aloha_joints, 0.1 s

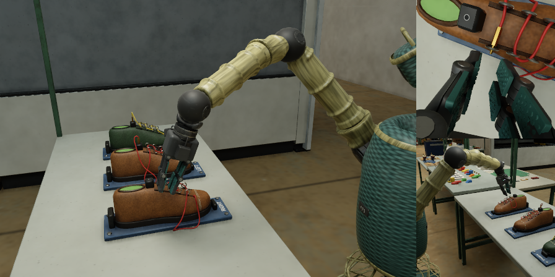R joints 141 6 46 84 -47 -57 132, 830 93 971, 35 5 -93, -91 -20 -35, 22. Torso joints 366. Camera 767 969 1426, -6 -94 -35, -100 7 -1
[2.464, 0.098, 0.795, 1.469, -0.826, -0.994, 2.297, 0.20, 0.366]

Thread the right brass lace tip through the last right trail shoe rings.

[2.458, 0.099, 0.795, 1.472, -0.827, -0.982, 2.292, 0.20, 0.366]
